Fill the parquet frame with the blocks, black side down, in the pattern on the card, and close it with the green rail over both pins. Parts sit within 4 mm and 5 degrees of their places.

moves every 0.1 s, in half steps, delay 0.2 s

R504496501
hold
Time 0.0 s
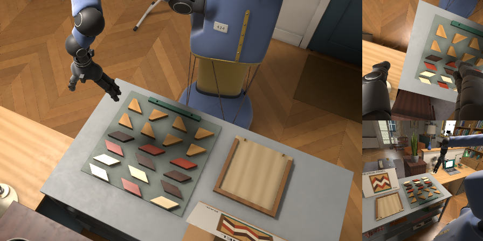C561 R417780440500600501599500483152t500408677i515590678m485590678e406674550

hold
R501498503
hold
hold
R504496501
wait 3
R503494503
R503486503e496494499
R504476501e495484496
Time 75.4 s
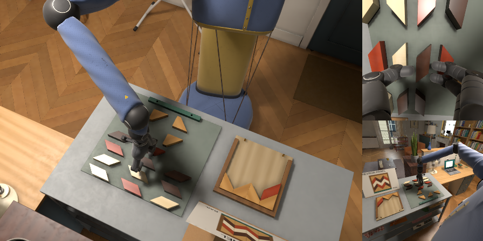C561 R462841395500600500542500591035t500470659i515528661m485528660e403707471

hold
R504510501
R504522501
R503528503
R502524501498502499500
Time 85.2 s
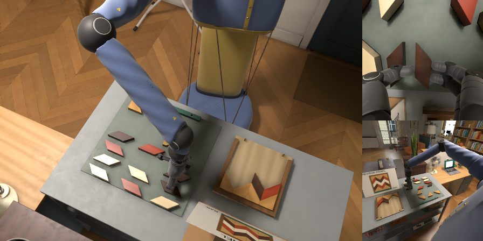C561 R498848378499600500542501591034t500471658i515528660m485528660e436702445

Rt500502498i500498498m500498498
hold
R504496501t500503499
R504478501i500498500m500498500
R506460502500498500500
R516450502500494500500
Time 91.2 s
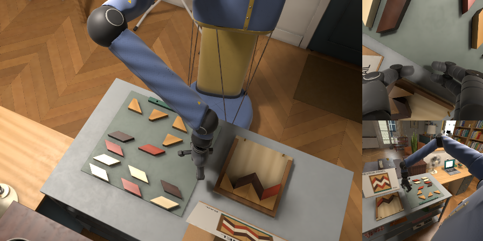C561 R516838387501600499494501600035t500470659i515528660m485528660e446690441

R384498532501518503500
R386496533501520503500
R384496532500520500500
R383496531500518500500e423502566
R384498534502518501500e432500564
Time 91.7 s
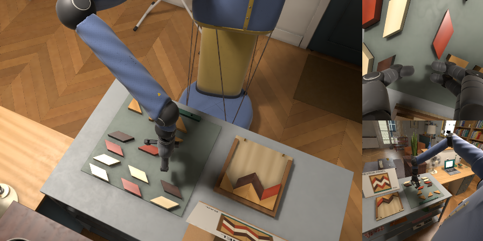C561 R483838396500600499513501599035t500470659i515528660m485528660e421689457

R386498533502520501500e433502568
R384498532499520502500e433506573
R384496532499518502500e441508569
R391498531500518500500e439526573
R401506528500516500500e435560578
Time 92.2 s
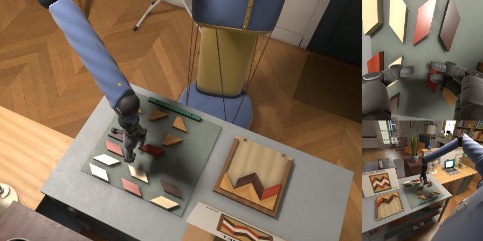C561 R450838405500600499530501595035t500470659i515528660m485528660e400689477

R420512524501512503500e446568567
R447512516501510503500e465560544
R476508508e482538523
R493504502e497518503
hold
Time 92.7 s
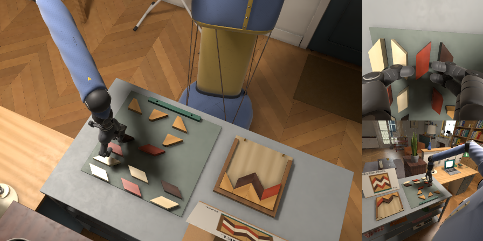C561 R428841411500600500542500591035t500470659i515528660m485528660e385701496

R504498501
hold
hold
hold
R503510503
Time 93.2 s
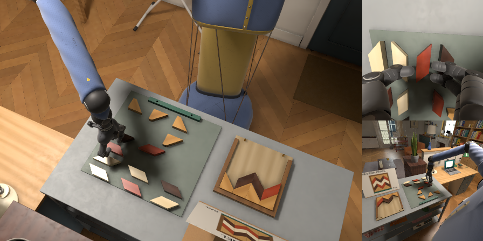C561 R427841411500600500542500591035t500470659i515528660m485528660e385703496

R503522503
R503526503
R503522503
R502514505
hold
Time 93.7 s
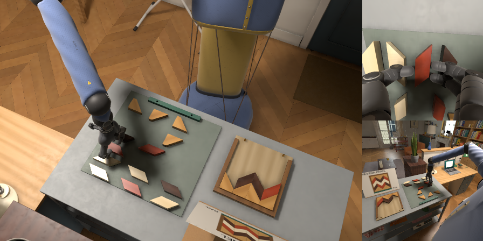C561 R427846411500600500542500591035t500470659i515528660m485528660e385705495

hold
Rt500505500i500496500m500496500
Rt500506500i500495500m500495500
Ri500495500m500495500
R502496501t500499499i500499499m500499499
Rt500501498i500498498m500498498
